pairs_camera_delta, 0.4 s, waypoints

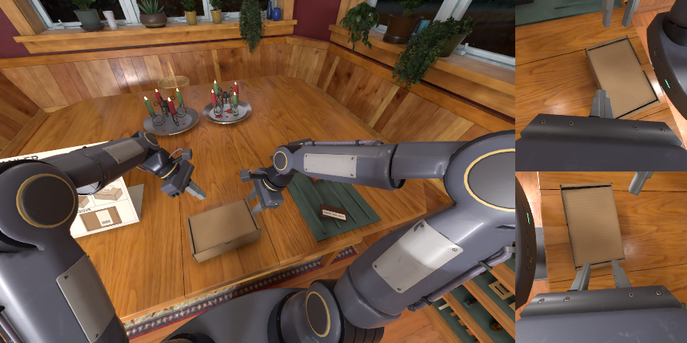R -14 103 604, -42 59 69, -28 -81 52, 39. L -183 77 626, 54 62 57, -6 70 -71, 0. Base. Head -17 46. Camera 1420, 0 -69 -72

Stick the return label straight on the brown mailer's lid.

R: position x=+126 y=-89 z=+58 rotation rx=+21.5 ry=+14.9 rz=-1.8 | L: position x=-1 y=+7 z=-9 rotation rx=+1.5 ry=+2.4 rz=+3.2 | base forward=+0 left=+0 turn_left=+0.0 | head pan=+0.2 tilt=+0.0
